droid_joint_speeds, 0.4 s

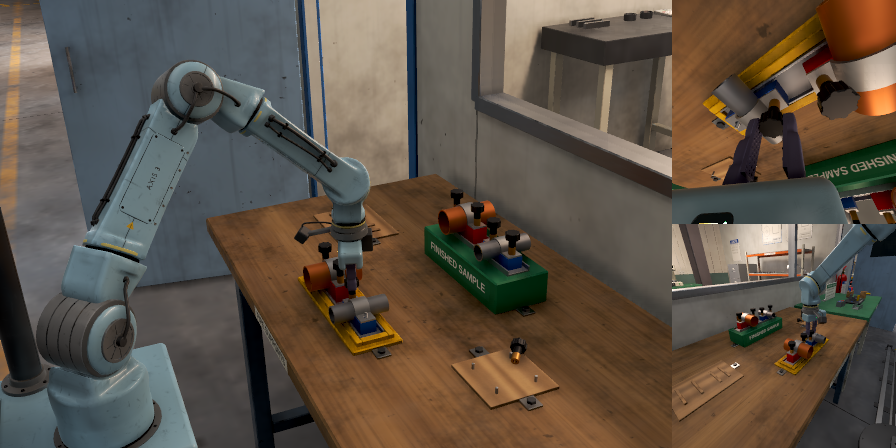R joints -43 40 -37 103 16 55 -3, 544 152 88, 0 0 -100, 35 94 0, 24. Torso joints 531. Base. Camera 99 -1048 774, 30 86 -41, 93 -35 -6

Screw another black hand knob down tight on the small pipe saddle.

[-0.28, 0.23, -0.56, -0.04, 0.38, 0.30, 1.61, 0.80, 0.000, 0.000, 0.000, 0.000]
